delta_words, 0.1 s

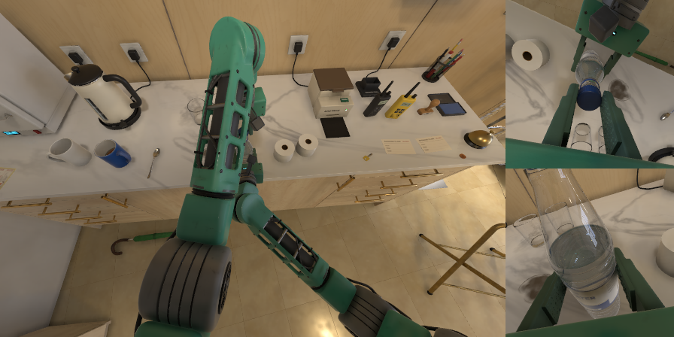R -30 562 350, -6 31 95, 100 0 6, 58. L -27 432 331, 0 100 0, -97 0 -22, 30. Base. Camera 655, 0 90 45, 100 0 0

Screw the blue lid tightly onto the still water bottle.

R right 0 tipaway 0 close 5 L down 8 away 1 close 30 B500500500
